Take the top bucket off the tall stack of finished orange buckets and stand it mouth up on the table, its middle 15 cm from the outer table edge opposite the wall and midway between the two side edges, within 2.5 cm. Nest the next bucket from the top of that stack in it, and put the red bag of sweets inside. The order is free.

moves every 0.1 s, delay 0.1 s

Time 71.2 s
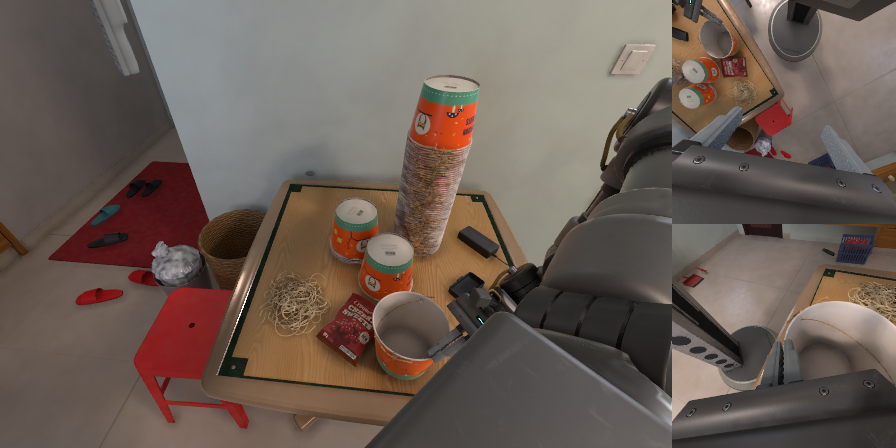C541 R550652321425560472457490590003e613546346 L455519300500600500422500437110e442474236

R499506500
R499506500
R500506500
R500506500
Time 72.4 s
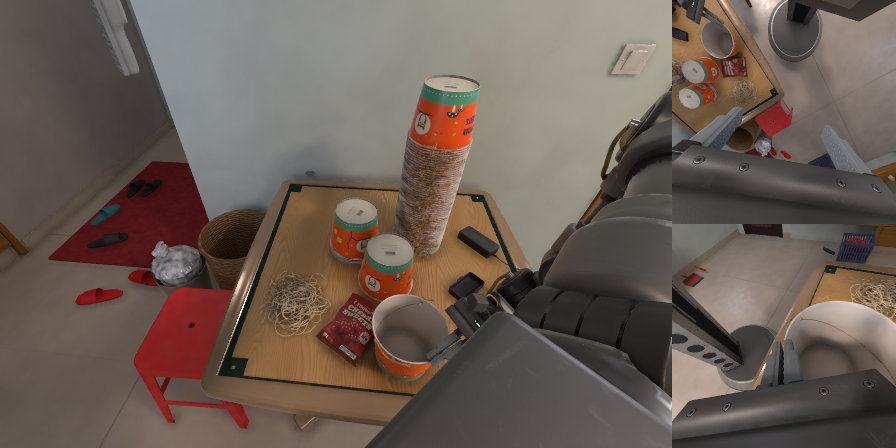C541 R550655321425560472457490590003e615549344 L455519300500600500422500437110e442474236

hold
hold
hold
hold
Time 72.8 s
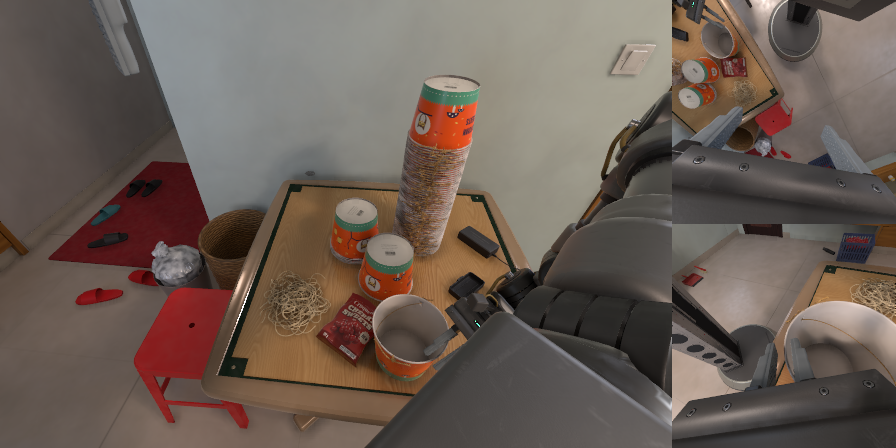C541 R550655321425560472457490590020e615549344 L455519300500600500422500437110e442474236

hold
hold
hold
R499499499
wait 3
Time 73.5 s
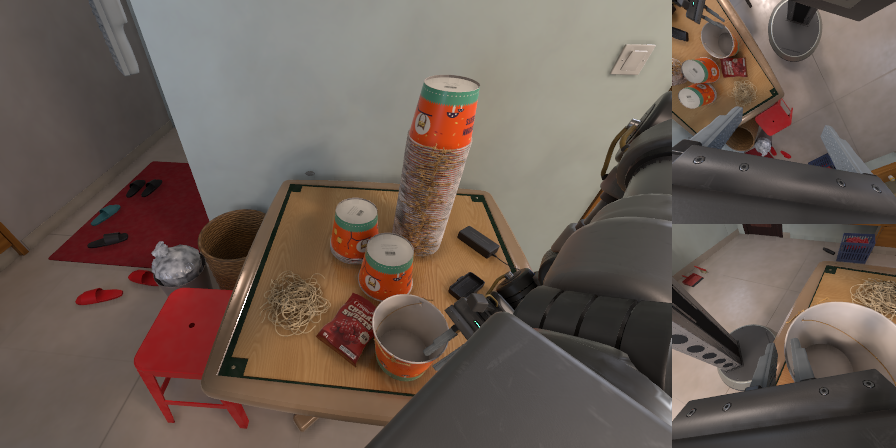C541 R550655321425560472457490590020e615549344 L455519300500600500422500437110e442474237

R505479506501500500540
R511457513500500500540
R517445521500501500540
R518447526498504500540
R520452531496510500540
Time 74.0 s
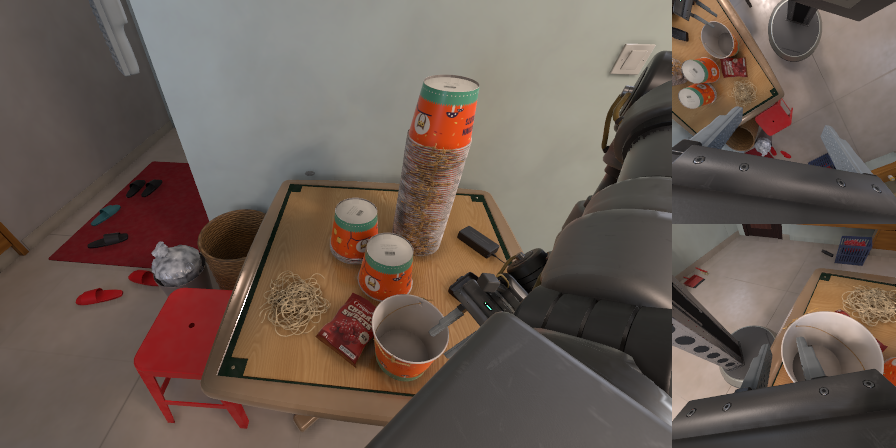C541 R553642325425560472458490590043e607535347 L455519300500600500422500437110e441474236

R522455535493516500540
R522461536491519500538
R521465536490520501500
R519469535491520501500
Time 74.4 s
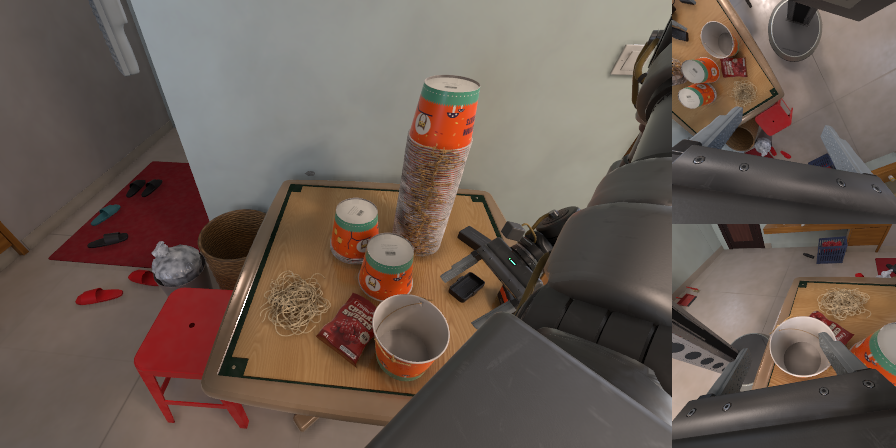C541 R561625338422559481474497597100e604519343 L455519300500600500422500437110e442474237

R517471535491520502500
R516473535491520502500e512491482
R516475534491520502500e512493483
R515476534491520502500e512494483
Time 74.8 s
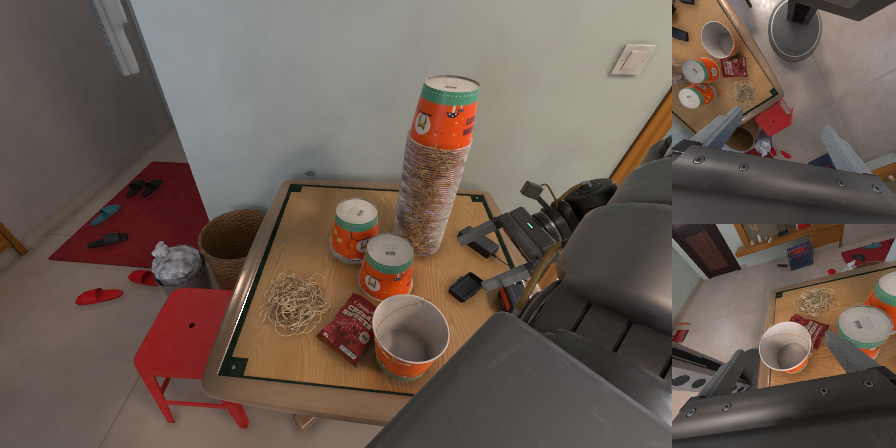C541 R568614351418556495500509600110e609513335 L455519300500600500422500437110e442474237

R514477533491520503500e513496483
R512479532491520504500
R512480532491520504500
R511481532492520504500
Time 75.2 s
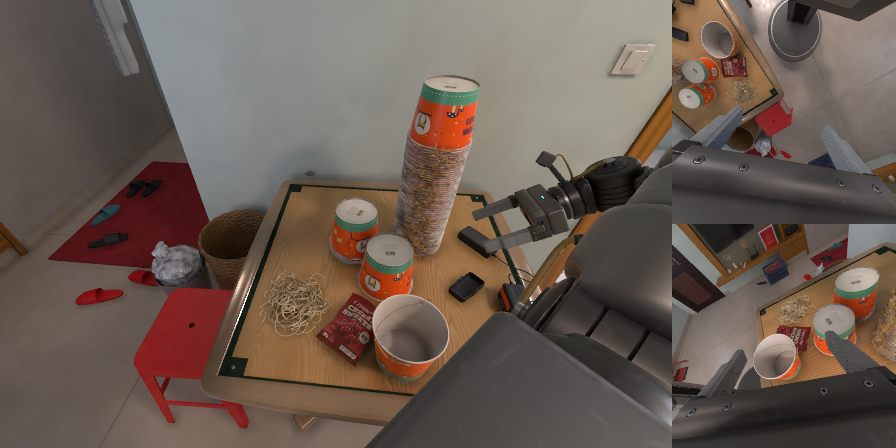C541 R574605364416554510525521595110e613511329 L455519300500600500422500437110e441474237

R511481532492520504500
R509482531492520505500
R509483530492519505500
R508485530492519506500
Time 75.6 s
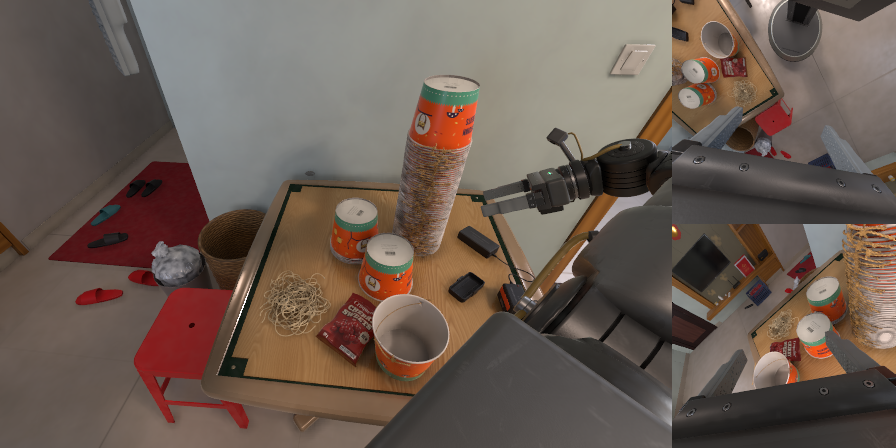C541 R578598375418551524544532584110e617510324 L455519300500600500422500437110e441474237

R507485530492520506500
R505486529493520506500
R505486530493520506500
R504487529493519507500
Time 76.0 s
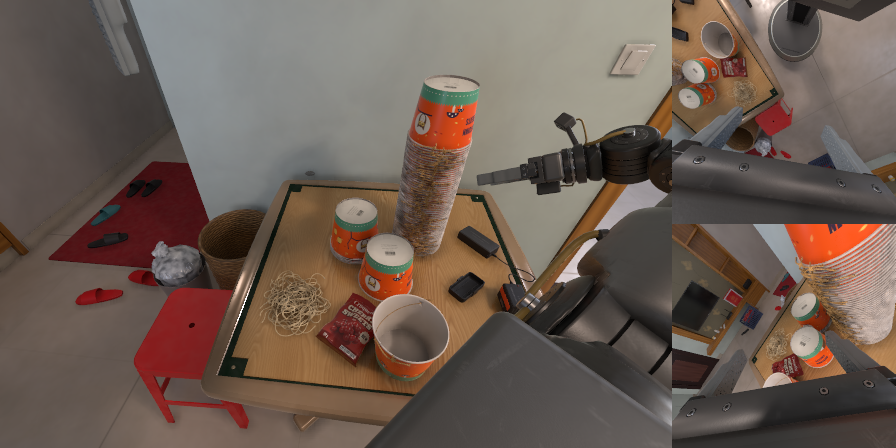C541 R581593387422548539561545566110e618510320 L455519300500600500422500437110e441474236

R503488529493519508500
R502490529494519508500
R501491529494519508500e497498503
R498492530495520508500
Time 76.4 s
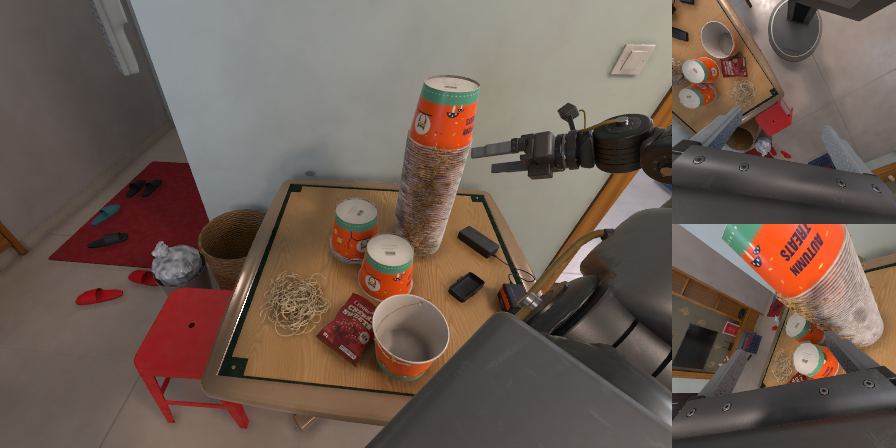C541 R582587399430545556570558542110e619509319 L455519300500600500422500437110e442474237

R495494531495519508500
R488500535496515507500
R483505536497511505500
R487505526
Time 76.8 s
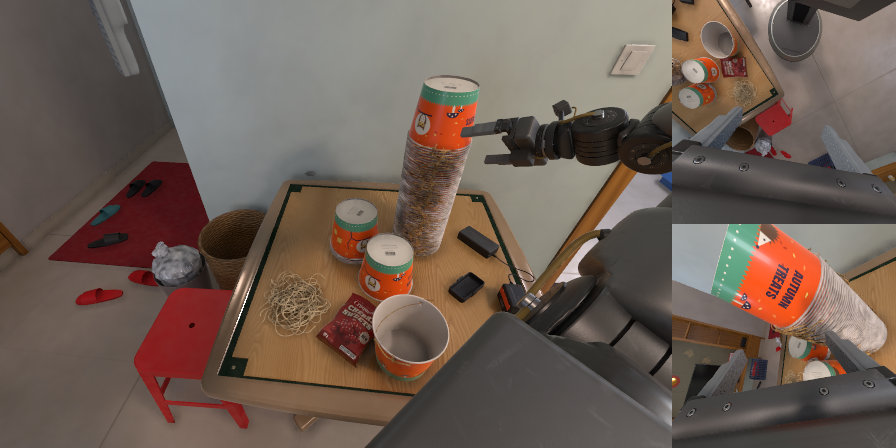C541 R581585410439543567571566522110e617510322 L455519300500600500422500437110e442474237

R494502512
hold
hold
hold
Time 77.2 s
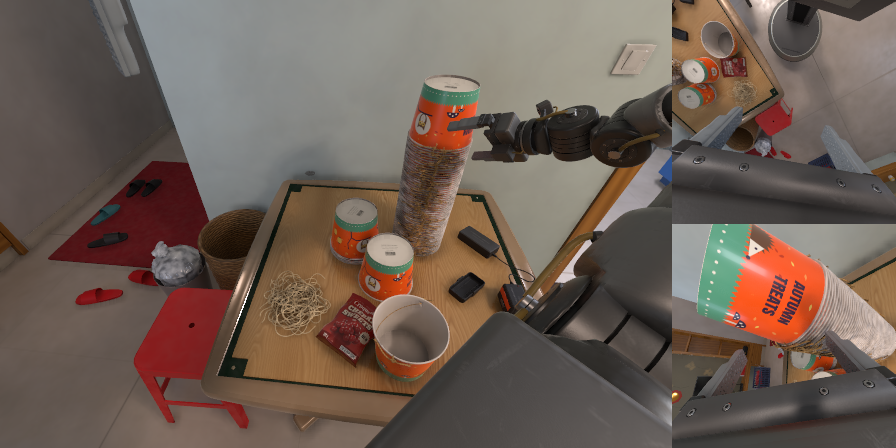C542 R577587418443542570570569516110e617512325 L455519300500600500422500437110e442474236

R500500499
R499501501
R495502508
R490502514
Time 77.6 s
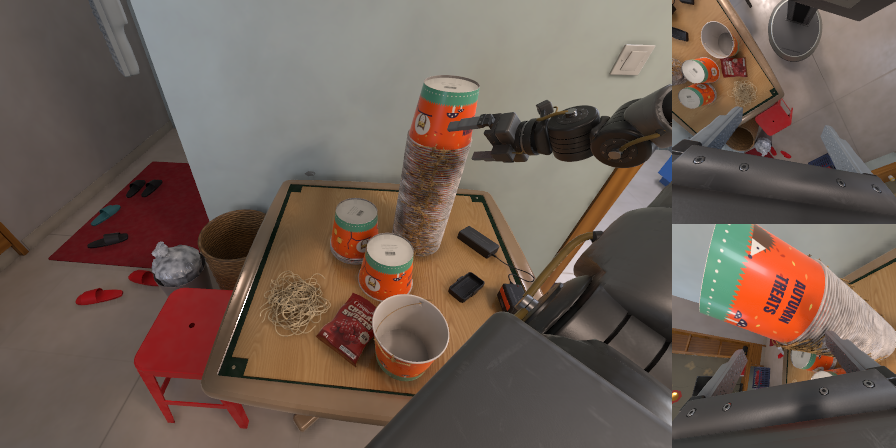C541 R577587418443542571571569516110e617512326 L455519300500600500422500437110e442474237

R490502514
R492501509
R495499506
R496499504
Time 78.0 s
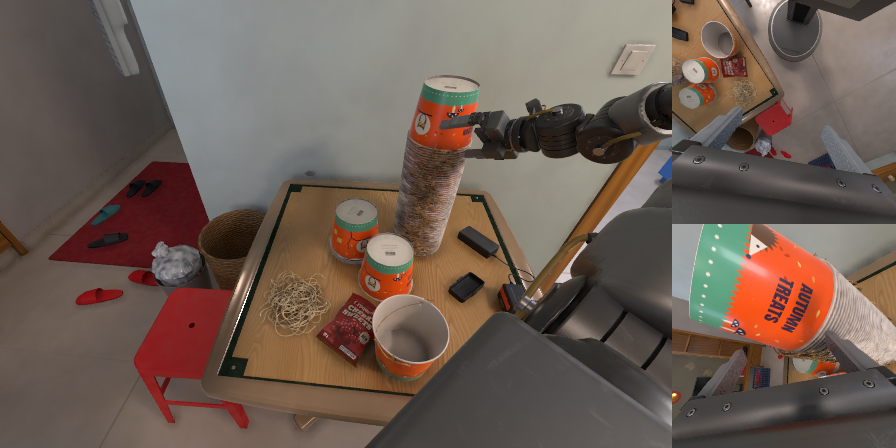C541 R574588423443542570571569516110e616515328 L455519300500600500422500437110e442474236

R497499503
hold
R498498501
R498496501
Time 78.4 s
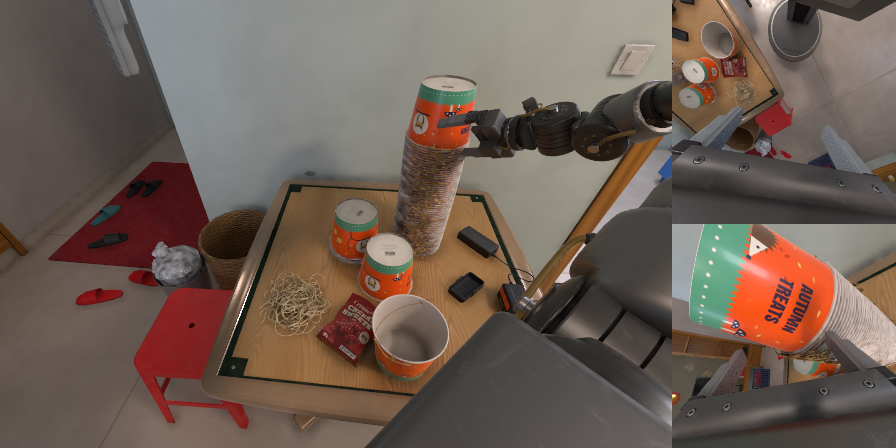C541 R573587424443542571571569516110e616515329 L455519300500600500422500437110e442474237

R498494501
R499494501
R499494501e497496500
R499494500e497496500
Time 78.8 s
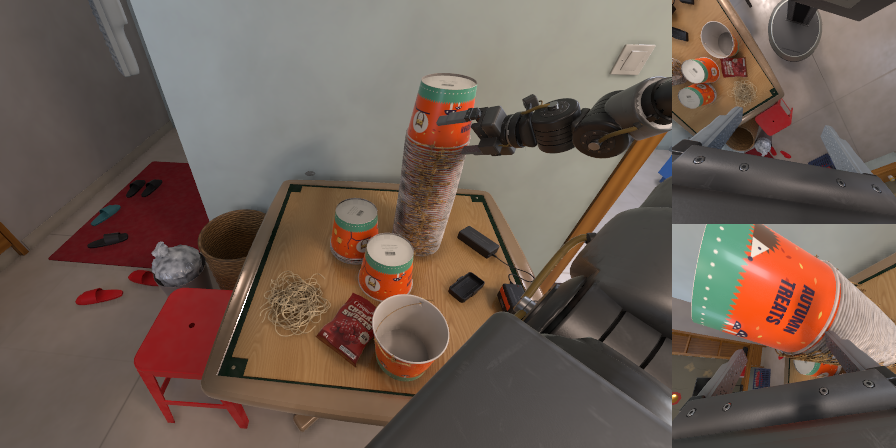C541 R573586424443542571571569516110e615514329 L455519300500600500422500437110e442474236

R499496500e497497500
hold
hold
hold
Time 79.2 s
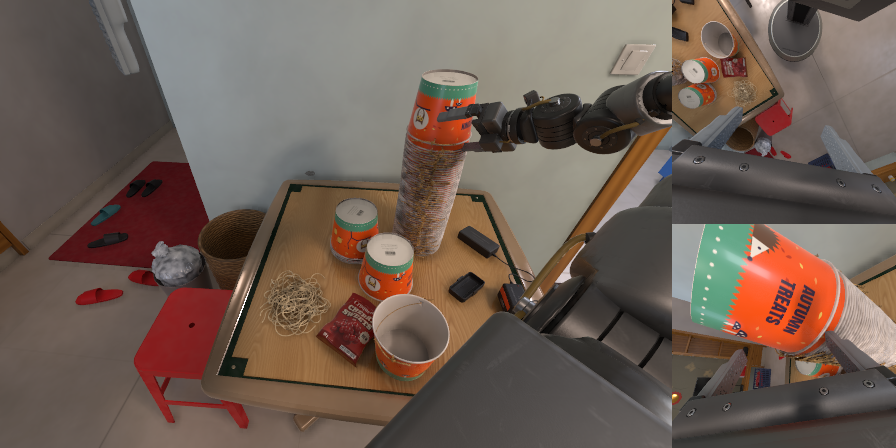C541 R572584425443542571571569516110e614513329 L455519300500600500422500437110e441474237

R500495500
R500490500
R499486500
R499486500
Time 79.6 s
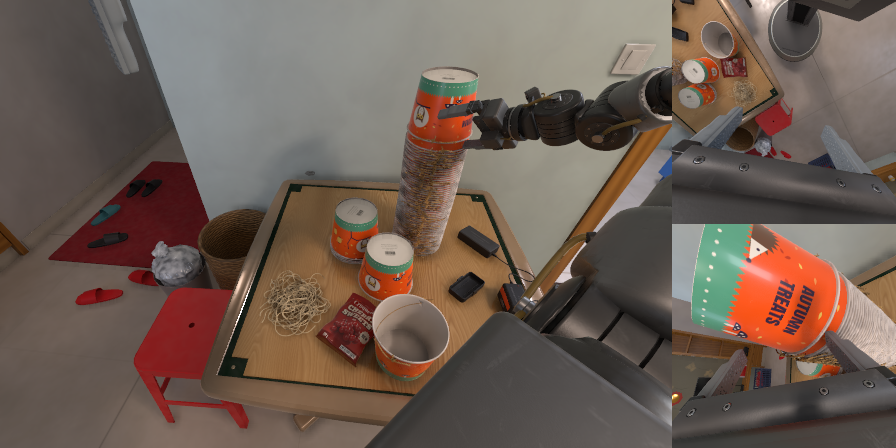C541 R572582425443542570571569516110e614512328 L455519300500600500422500437110e441474236

R499486500
R500487501500501502500
R501486501502502508500
R504484501503503514500
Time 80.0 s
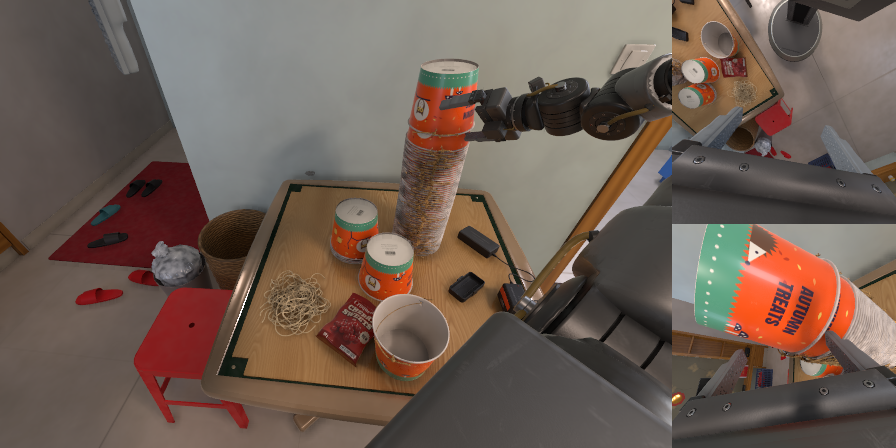C541 R572577425443541571570570515110e614509326 L455519300500600500422500437110e441474237

R507484501503504519500
R509483502503504521500
R509484503501504521500
R508484504499504521500
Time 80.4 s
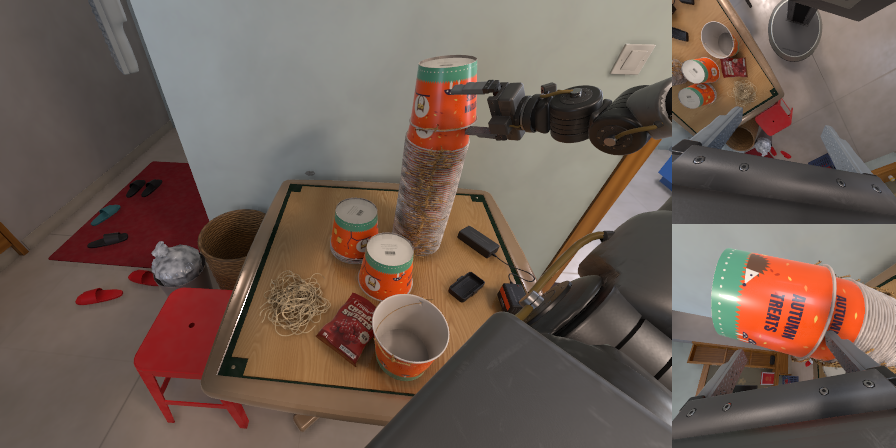C541 R575570426438524575551585515110e620515323 L455519300500600500422500437110e441474237

R508485505496504520500
R508485505495503520500e507512499
R509486506493502519500
R509488506491502518500
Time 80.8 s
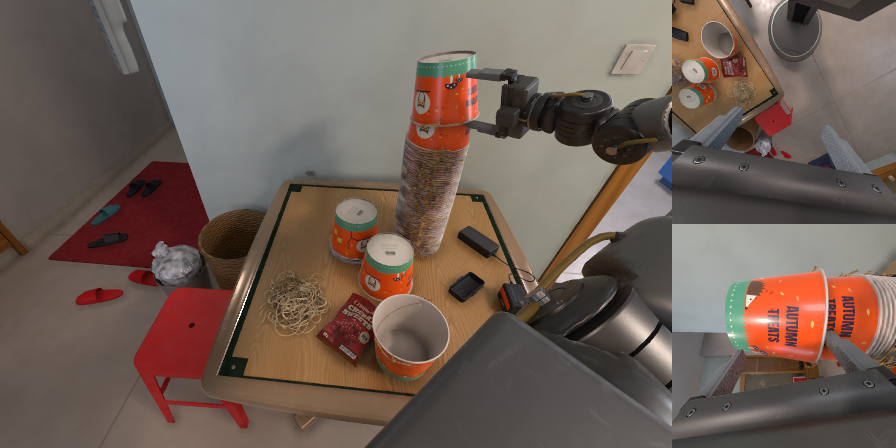C541 R578565427437511577527596509110e625522322 L455519300500600500422500437110e441474237

R508489507489502516500
R507490506489502514500
R504493504493501509500
hold
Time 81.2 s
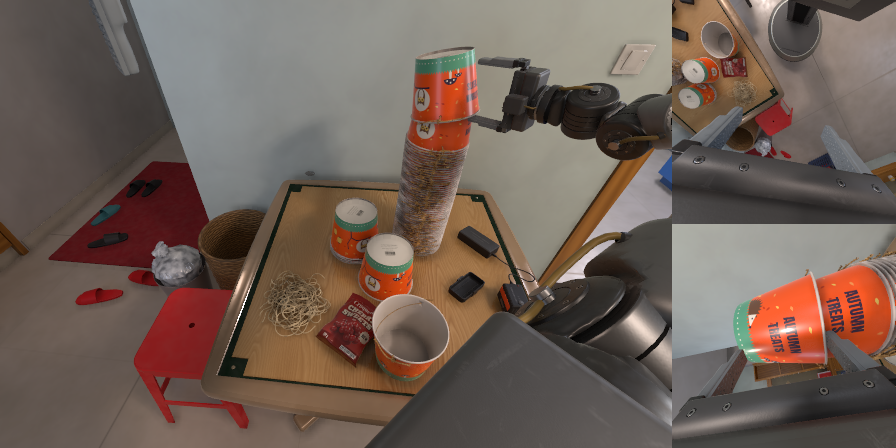C541 R581561430437508577507600495110e626524321 L455519300500600500422500437110e441474236

R500499500
hold
hold
R499493500
R498486501
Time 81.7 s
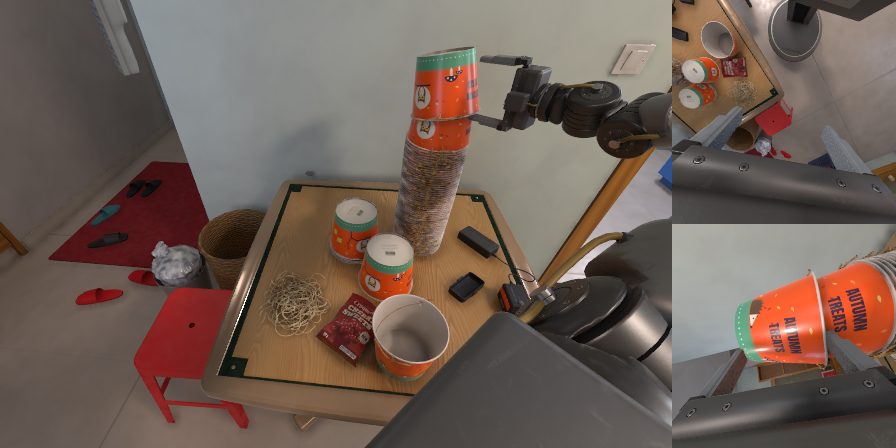C541 R582561430437508577505600494110e626525321 L455519300500600500422500437110e441474236

R497481501
R498482501
R499486501
R500490501
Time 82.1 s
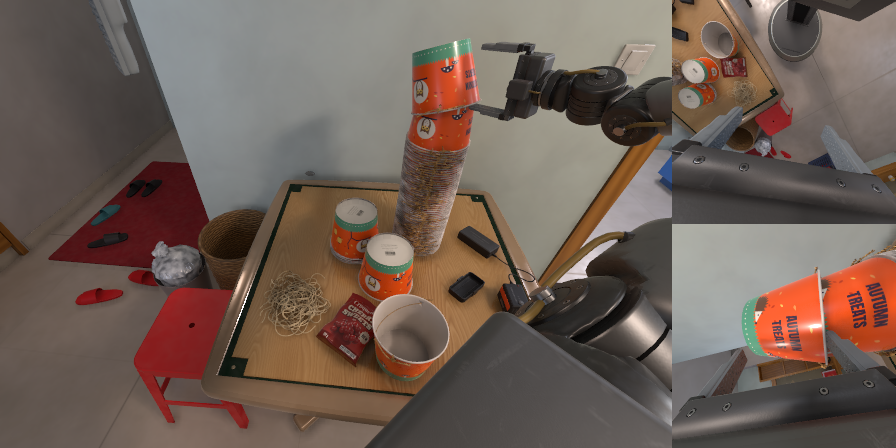C541 R581555431437508577505600494110e626522320 L455519300500600500422500437110e442474237

R499493501
R499494500
R499496500
hold
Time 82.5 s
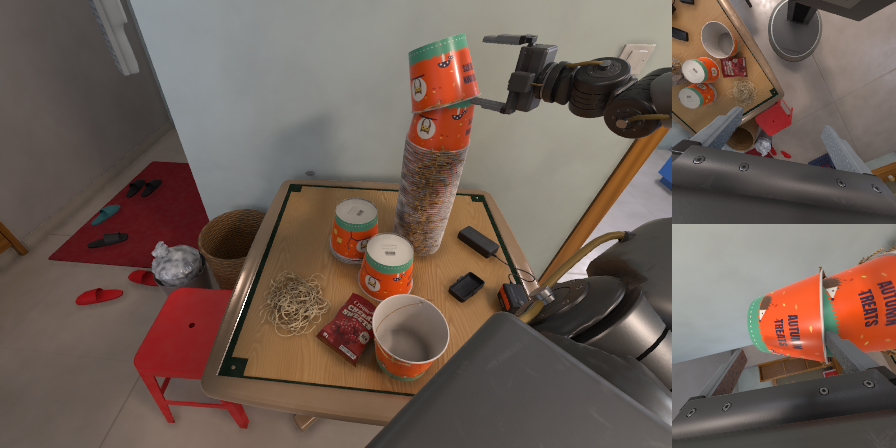C541 R581552431437508577505600494110e626521319 L455519300500600500422500437110e441474236

hold
hold
R500499500
R500498500
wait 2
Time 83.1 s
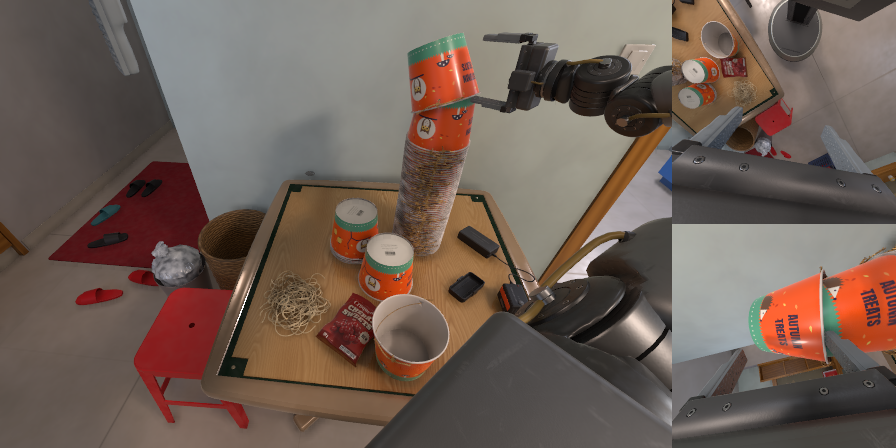C541 R581551431437508577505600494110e626520319 L455519300500600500422500437110e441474236

R501500498
R502502496
R506505492
R509507487
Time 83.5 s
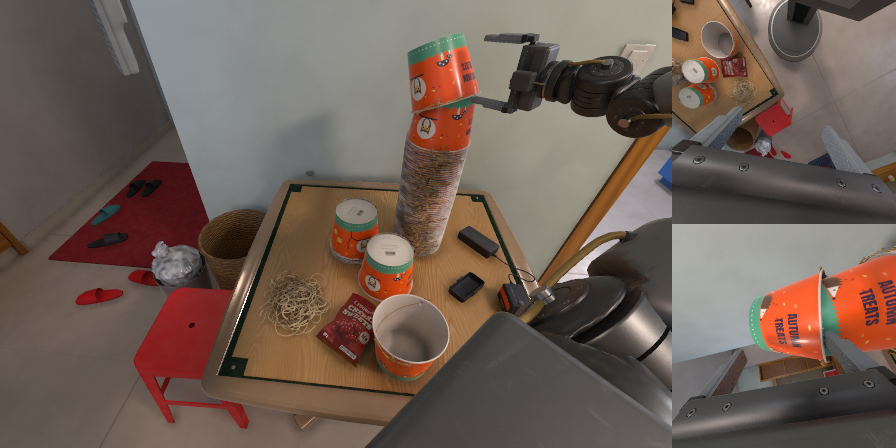C541 R581551430437508577505600494110e626520319 L455519300500600500422500437110e442474236

R512506482
R511504479
R507503485
hold
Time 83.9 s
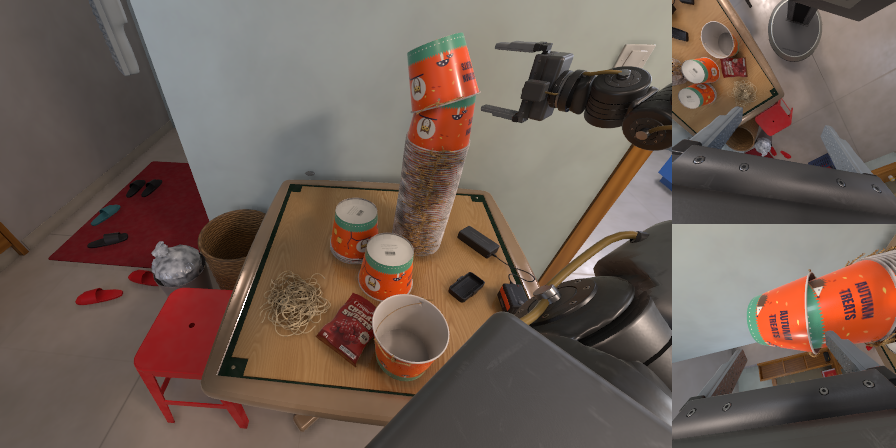C541 R585554424437508578505600494110e627519314 L455519300500600500422500437110e441474237

hold
hold
hold
hold
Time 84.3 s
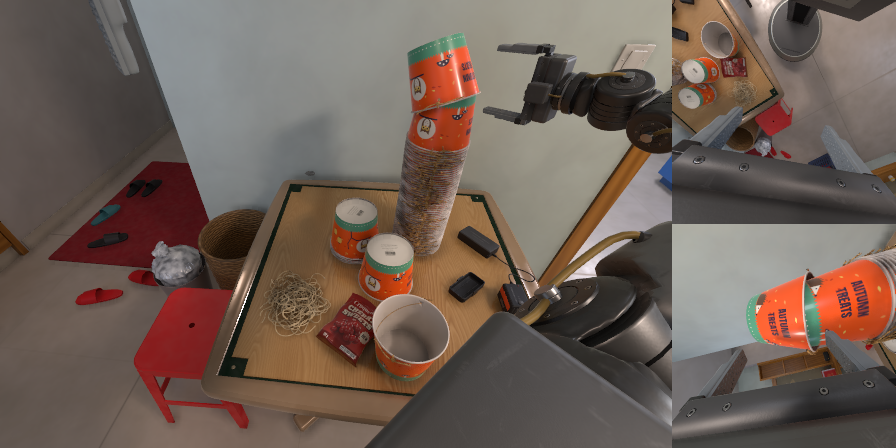C541 R586554423437508577505600494110e628519313 L455519300500600500422500437110e442474236

R499507495493500511493
R497515492485500521500
R495520491480499529500e509520500
R494517493480499529493e507518502
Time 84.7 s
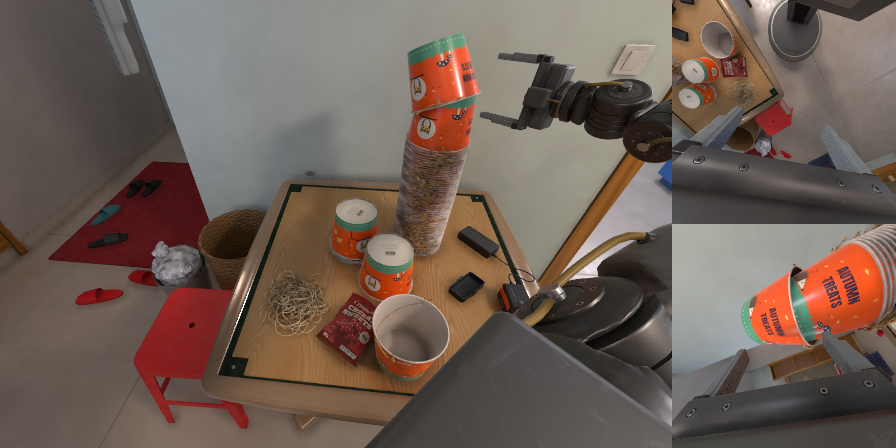C541 R585557422436506577488598482103e630522313 L455519300500600500422500437110e442474237

R493515494479498529500
R492512495479498528493
R491511495479497528500
R491510495479497527493
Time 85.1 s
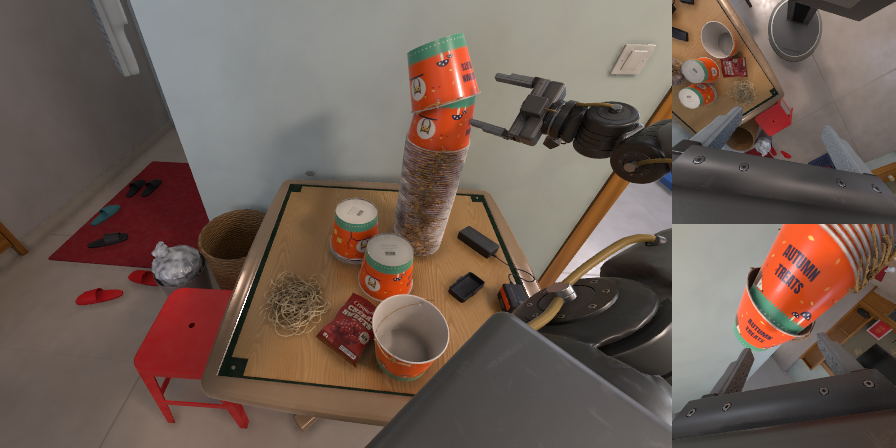C541 R583563419433502574454578457089e632529313 L455519300500600500422500437110e442474236

R491510496478497527500
R491509497478497527493
R489508498478496527500
R489508498478496527493
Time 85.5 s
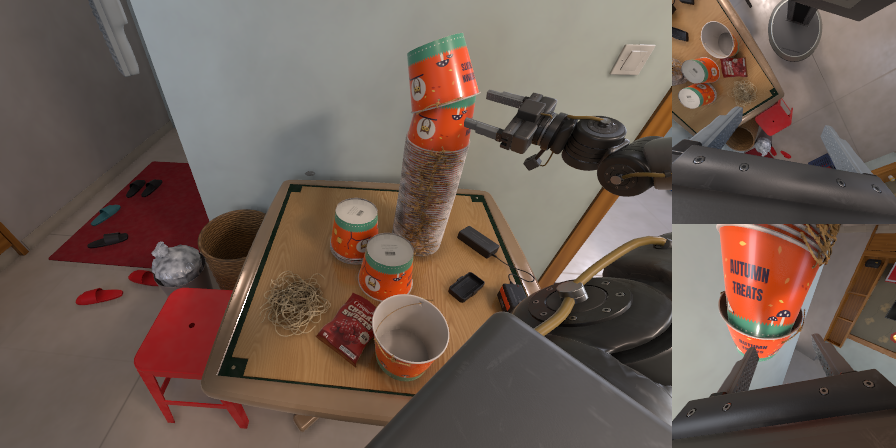C541 R580567418430498572436546439075e634535314 L455519300500600500422500437110e442474237

R488507498477495526500
R488506499477495526493
R487505500477494526500
R486505501477494526493
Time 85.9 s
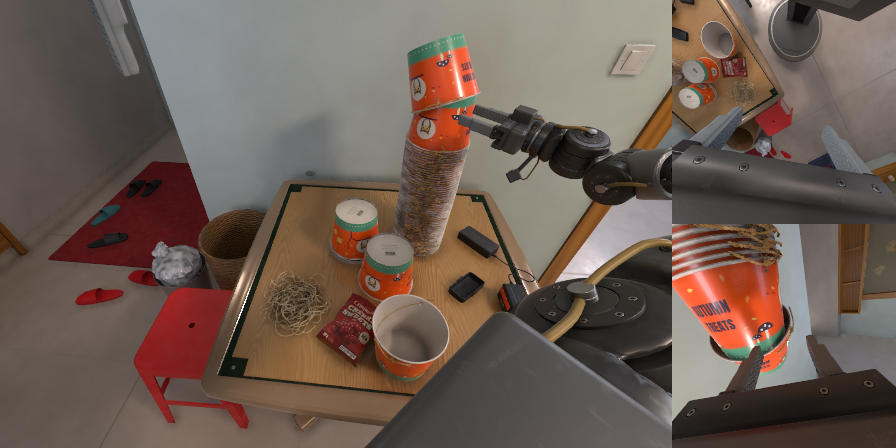C541 R575570418427493568432496427061e634541316 L455519300500600500422500437110e442474237

R485505502477494525500
R482504504477494524493
R478502509482495519500
R474501513488497513493
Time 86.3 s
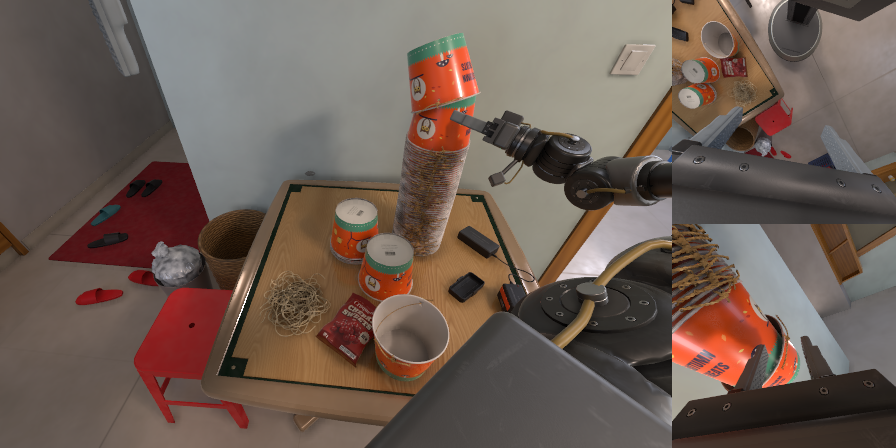C541 R569571418425489565444457429047e633547320 L455519300500600500422500437110e442474236

R481500510494498506500
R491501505497499502493
R499501501499500500500
R500500500500500500493
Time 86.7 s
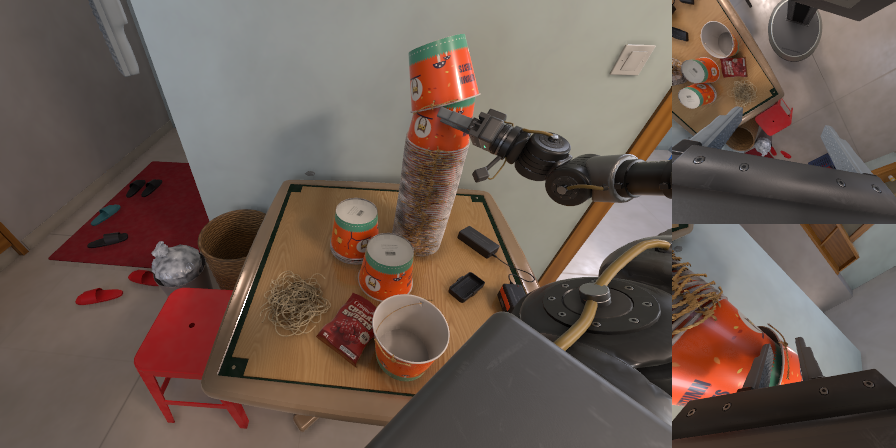C541 R562572422424487564453443433032e631550324 L455519300500600500422500437110e442474236

hold
R500500500500500500493
hold
R500500499500500500493
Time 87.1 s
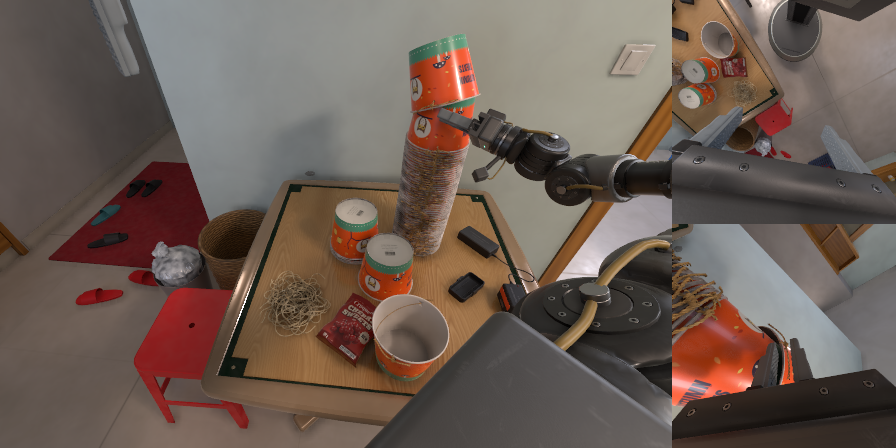C541 R562572422424487564453443433018e631550324 L455519300500600500422500437110e442474237

hold
hold
hold
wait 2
R496500508501501500503
